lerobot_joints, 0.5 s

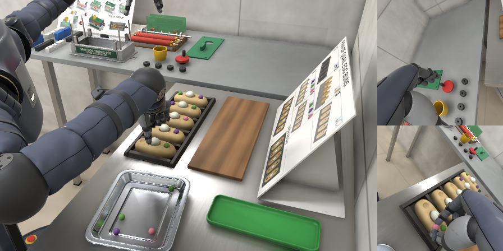R joints 121 75 -113 122 120 -61 -34, 403 -227 89, -1 0 -100, 26 97 0, 1, tips 16 34 125, 16 58 126, 6 43 69, -10 41 61, -21 40 56. L joints 105 60 -65 110 81 -99 46, 501 280 254, 0 0 -100, -100 0 0, 96, tips 15 12 123, 21 -106 124, 4 -106 125, -13 -107 122, -28 -104 102. Torso joints 635. Camera 291 -941 605, 24 79 -56, 96 -30 -1
{"right_j1.pos": 120.6, "right_j2.pos": 75.3, "right_j3.pos": -112.6, "right_j4.pos": 122.4, "right_j5.pos": 119.9, "right_j6.pos": -60.5, "right_j7.pos": -33.8, "right_grip.pos": 1, "right_thumb_x.pos": 15.6, "right_thumb_y.pos": 34.4, "right_thumb_z.pos": 124.7, "right_index_x.pos": 15.8, "right_index_y.pos": 57.6, "right_index_z.pos": 125.7, "right_middle_x.pos": 6.4, "right_middle_y.pos": 43.4, "right_middle_z.pos": 68.7, "right_ring_x.pos": -9.6, "right_ring_y.pos": 41.2, "right_ring_z.pos": 61.0, "right_little_x.pos": -21.2, "right_little_y.pos": 40.0, "right_little_z.pos": 55.6, "left_j1.pos": 104.7, "left_j2.pos": 60.3, "left_j3.pos": -65.1, "left_j4.pos": 109.6, "left_j5.pos": 81.5, "left_j6.pos": -98.7, "left_j7.pos": 46.3, "left_grip.pos": 100, "left_thumb_x.pos": 15.1, "left_thumb_y.pos": 12.0, "left_thumb_z.pos": 123.1, "left_index_x.pos": 21.1, "left_index_y.pos": -105.7, "left_index_z.pos": 124.2, "left_middle_x.pos": 4.0, "left_middle_y.pos": -106.2, "left_middle_z.pos": 125.3, "left_ring_x.pos": -12.5, "left_ring_y.pos": -106.9, "left_ring_z.pos": 121.5, "left_little_x.pos": -28.1, "left_little_y.pos": -104.4, "left_little_z.pos": 102.2, "t1.pos": 634.6}

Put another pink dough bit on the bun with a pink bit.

{"right_j1.pos": 116.9, "right_j2.pos": 51.7, "right_j3.pos": -112.2, "right_j4.pos": 115.3, "right_j5.pos": 116.8, "right_j6.pos": -47.7, "right_j7.pos": -20.8, "right_grip.pos": 0, "right_thumb_x.pos": 14.7, "right_thumb_y.pos": 39.4, "right_thumb_z.pos": 122.7, "right_index_x.pos": 16.0, "right_index_y.pos": 53.1, "right_index_z.pos": 124.4, "right_middle_x.pos": 6.3, "right_middle_y.pos": 43.3, "right_middle_z.pos": 68.4, "right_ring_x.pos": -9.7, "right_ring_y.pos": 41.3, "right_ring_z.pos": 60.7, "right_little_x.pos": -21.2, "right_little_y.pos": 40.0, "right_little_z.pos": 54.6, "left_j1.pos": 104.6, "left_j2.pos": 60.4, "left_j3.pos": -65.1, "left_j4.pos": 109.7, "left_j5.pos": 81.5, "left_j6.pos": -98.6, "left_j7.pos": 46.3, "left_grip.pos": 100, "left_thumb_x.pos": 15.1, "left_thumb_y.pos": 12.0, "left_thumb_z.pos": 123.1, "left_index_x.pos": 21.1, "left_index_y.pos": -105.7, "left_index_z.pos": 124.2, "left_middle_x.pos": 4.0, "left_middle_y.pos": -106.2, "left_middle_z.pos": 125.3, "left_ring_x.pos": -12.5, "left_ring_y.pos": -106.9, "left_ring_z.pos": 121.5, "left_little_x.pos": -28.1, "left_little_y.pos": -104.4, "left_little_z.pos": 102.2, "t1.pos": 635.5}
